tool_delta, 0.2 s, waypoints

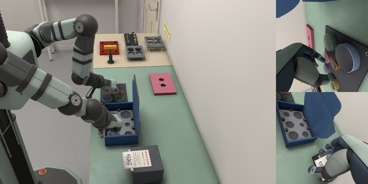R -84 692 651, -19 98 8, 77 10 63, 22, tips 13 15 104, 13 63 105, 6 37 63, -9 34 55. L -113 837 1090, -2 77 63, -100 -1 -2, 20, tips 12 -17 104, 13 -62 105, 5 -36 62, -9 -34 56. Base. Camera 878, 2 61 79, 100 -3 0

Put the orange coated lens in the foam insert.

R500500500500500499499i500499500m500500500r500500501 L505499509499499499495t500495500i500504500m500500499r500500499 B500500500
